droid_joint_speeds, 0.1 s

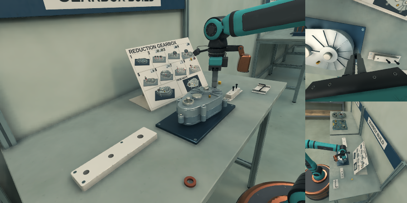R joints 11 -17 116 0 80 150, 476 -82 102, 0 0 -100, 33 -94 0, 8. Camera 181 633 382, 62 -66 -42, -75 -65 -8

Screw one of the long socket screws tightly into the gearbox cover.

[0.00, 0.00, 0.00, 0.00, 0.00, 0.00, 0.78]
